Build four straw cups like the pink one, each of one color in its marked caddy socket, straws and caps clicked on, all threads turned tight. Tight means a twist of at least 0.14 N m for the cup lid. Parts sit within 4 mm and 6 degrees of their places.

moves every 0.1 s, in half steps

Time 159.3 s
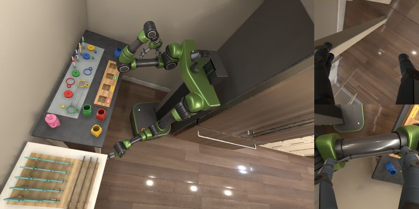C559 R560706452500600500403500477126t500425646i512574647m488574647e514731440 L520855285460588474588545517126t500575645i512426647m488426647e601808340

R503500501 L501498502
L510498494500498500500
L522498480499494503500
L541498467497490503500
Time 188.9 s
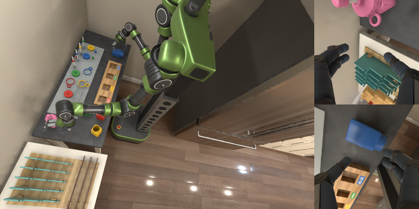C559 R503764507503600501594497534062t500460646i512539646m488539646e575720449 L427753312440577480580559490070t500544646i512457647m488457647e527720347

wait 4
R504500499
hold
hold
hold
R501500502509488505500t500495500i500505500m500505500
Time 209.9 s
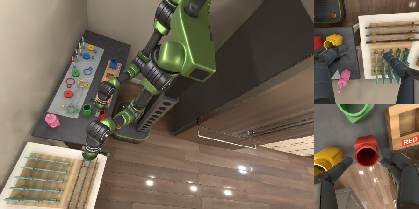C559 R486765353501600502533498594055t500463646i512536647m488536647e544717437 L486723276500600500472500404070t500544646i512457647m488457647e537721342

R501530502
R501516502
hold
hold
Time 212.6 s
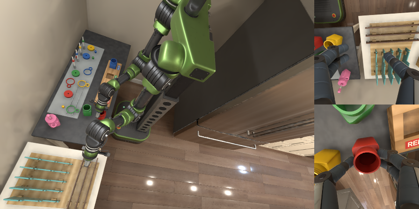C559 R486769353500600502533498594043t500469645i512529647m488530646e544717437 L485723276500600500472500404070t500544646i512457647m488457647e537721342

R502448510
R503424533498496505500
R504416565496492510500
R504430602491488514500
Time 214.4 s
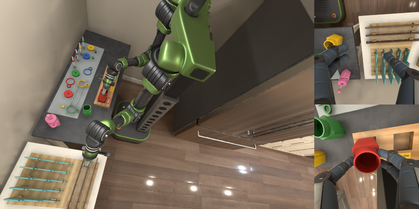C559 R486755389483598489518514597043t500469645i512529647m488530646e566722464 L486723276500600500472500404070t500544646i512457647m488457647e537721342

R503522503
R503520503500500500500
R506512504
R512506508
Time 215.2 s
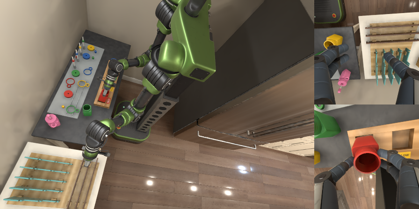C559 R488759390485598490518513598043t500469645i512529647m488530647e567722465 L486723276500600500472500404070t500544646i512457647m488457647e537721342

R491510493511500485500
R486512491514500481500
R483516490514500481500
R483516490513500484500
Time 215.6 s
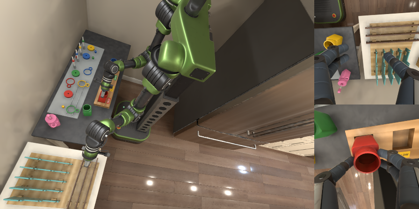C559 R486761389493600496518505598043t500469645i512529647m488530646e560722459 L485723276500600500472500404070t500544646i512457647m488457647e537721342

R491510493509500490500
hold
hold
hold
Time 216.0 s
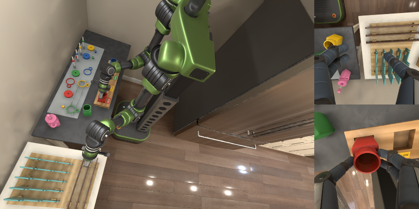C559 R484763387499600501519500598043t500469645i512529647m488530646e556722456 L485723276500600500472500404070t500544646i512457647m488457647e537721342

hold
R497508499502500499500
R494518496505500496500
R494520496
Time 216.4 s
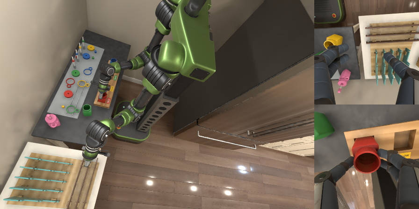C559 R484765387500600502519498598043t500469645i512529647m488530646e555722456 L486723276500600500472500404070t500544646i512457647m488457647e537721342

R497516499
hold
hold
hold
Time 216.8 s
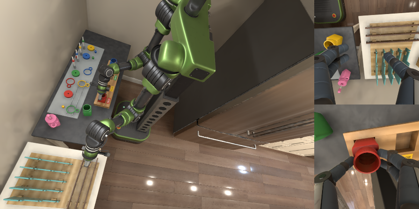C559 R483767387501600503518497598043t500469645i512529647m488530646e554721455 L486723276500600500472500404070t500544646i512457647m488457647e537721342

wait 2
Rt500504499i500497499m500496499
R503498501t500499500i500499500m500499500
Rt500499500i500502500m500501500
R503492501t500498500i500503500m500503500
R503476501t500497500i500504500m500504500
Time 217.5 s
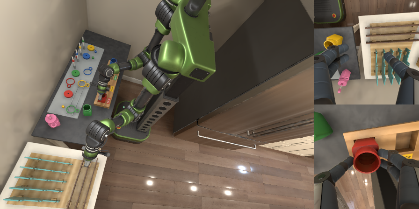C559 R483767387501600503518497598047t500467645i512531647m488531647e554721455 L486723276500600500472500404070t500544646i512457647m488457647e537721342

R499454498t500495500i500505500m500505500
R483436479t500497500
R464430454i500503500
R441446422
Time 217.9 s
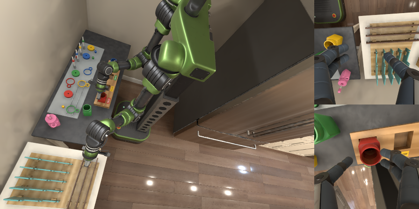C559 R481757383501600503519497598055t500463645i512535647m488536646e550720451 L486723276500600500472500404070t500544646i512457647m488457647e537721342

R424470401
R419490394
R424500401498498501500
R444514425
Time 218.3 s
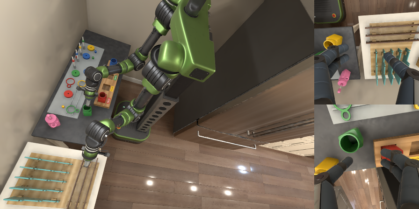C559 R468754367501600503518497598055t500463645i512536647m488536646e534714437 L485723276500600500472500404070t500544646i512457647m488457647e537721342

R463522450
R482520477
R494510491
hold
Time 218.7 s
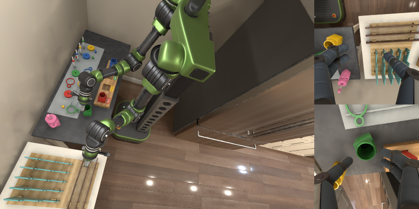C559 R461757359501600503518497598055t500463645i512536647m488536646e529710432 L486723276500600500472500404070t500544646i512457647m488457647e537721342

hold
hold
R501516502
R500534500499502503500
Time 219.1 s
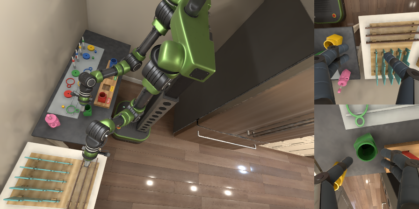C559 R461759358501600502518498598055t500463645i512536647m488536646e529710432 L486723276500600500472500404070t500544646i512457647m488457647e537721342

R501548502
R503550501
R503542501
R503530501
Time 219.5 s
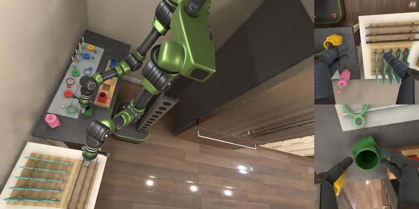C559 R461767358500600502518498598055t500463645i512536647m488536646e529710432 L486723276500600500472500404070t500544646i512457647m488457647e537721342

hold
hold
hold
Rt500504500i500496500m500496500
Rt500505500i500495500m500495500
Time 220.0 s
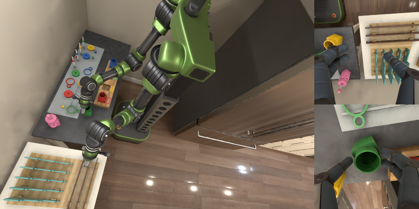C559 R461769358500600502519498598054t500464645i512535647m488535646e529710432 L486723276500600500472500404070t500544646i512457647m488457647e537721342

Ri500495500m500495500
Rt500505500i500495500m500495500
Rt500504500i500495500m500495500
Rt500500501i500499500m500499500
Rt500503499i500498499m500498499
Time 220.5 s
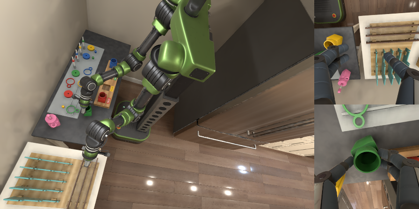C559 R461768358500600502519498598045t500468646i512530647m488530647e529710432 L486723276500600500472500404070t500544646i512457647m488457647e537721342

Rt500507498i500495499m500496499
Rt500510498i500493499m500494499
Rt500508498i500493499
Rt500508499i500492499m500493499
Rt500508498
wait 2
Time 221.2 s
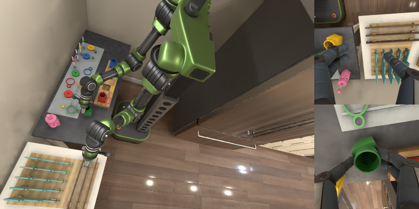C559 R461769358500600502519498598043t500470645i512530647m488530647e529710432 L486723276500600500472500404070t500544646i512457647m488457647e537721342

R501474504
R500448506
R495418526501504504500
R492408550504510505500
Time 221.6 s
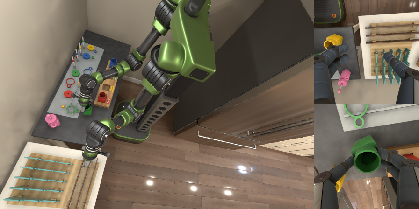C559 R461763359500600502519498598043t500470645i512530647m488530647e530711433 L485723276500600500472500404070t500544646i512457647m488457647e537721342

R495426590507514508500
R504456623510518509500
R521482645510518509500
R534494650510516509500
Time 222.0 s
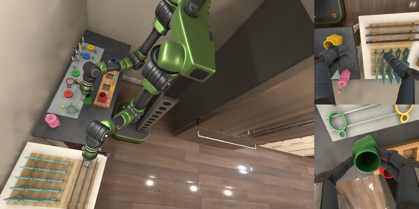C559 R461751378494600507529495596043t500470645i512530647m488530647e536716442 L485723276500600500472500404070t500544646i512457647m488457647e537721342

R546498649509514507500
R555500648509514507500
R564500645509512507500 L503498501
R571502642509512505500
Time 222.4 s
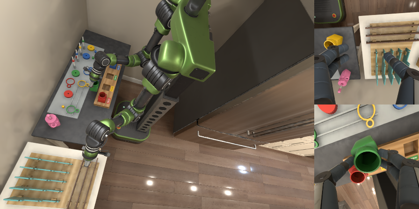C559 R469751405490599512537492593043t500470645i512530647m488530647e552721456 L486723276500600500472500404070t500544646i512457647m488457647e537721342

R578502637509510505500
R585502632508510503500
R587502622508510503500
R584506609506508504500
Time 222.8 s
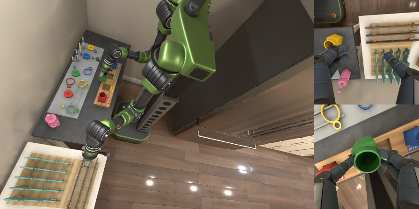C559 R481751426489598516542490590043t500470645i512530647m488530647e573722466 L486723276500600500472500404070t500544646i512457647m488457647e537721342

R569516582505506502500
R551524557505504502500
R528520532
hold
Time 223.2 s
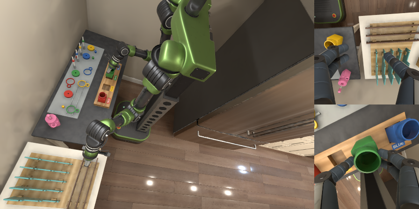C559 R493755440488597519546488588043t500470645i512530647m488530647e588719470 L486723276500600500472500404070t500544646i512457647m488457647e537721342

R503502503
hold
hold
R503500501
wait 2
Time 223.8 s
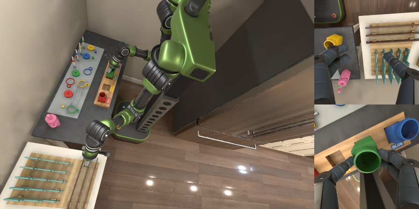C559 R493755440488597520546488588043t500470645i512530647m488530647e589718470 L486723276500600500472500404070t500544646i512457647m488457647e537721342

R503502501
hold
hold
hold
R502506499
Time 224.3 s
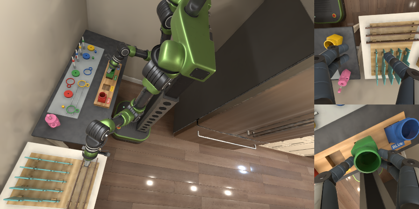C559 R493755440488597520546488588043t500470645i512530647m488530647e589718470 L486723276500600500472500404070t500544646i512457647m488457647e537721342

R502514499498500501500
R502518499
R502518499
R505512496
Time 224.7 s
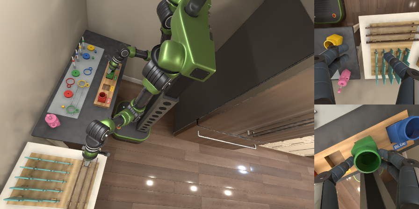C559 R493758440488597519546489588043t500470645i512530647m488530647e589718470 L486723276500600500472500404070t500544646i512457647m488457647e537721342

R508508493
R511502489499500498500
R512502491497500497500
R506502498494500496500
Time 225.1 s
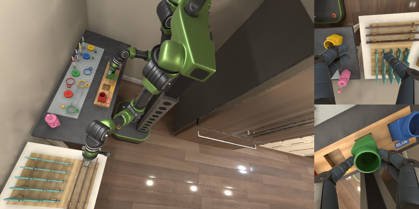C559 R495759438488598519546489588043t500470645i512530647m488530647e590718471 L486723276500600500472500404070t500544646i512457647m488457647e537721342

R498504505489500494500
R492508512486500491500
R489512515482500488500
R486516519481500486500
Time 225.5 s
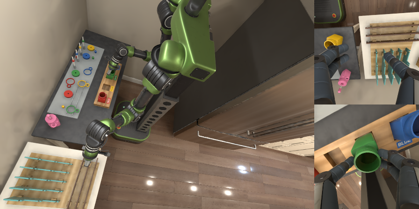C559 R494761440493599513545492589043t500470645i512530647m488530647e588719468 L486723276500600500472500404070t500544646i512457647m488457647e537721342

R488516518482500488500
R491510514
hold
hold
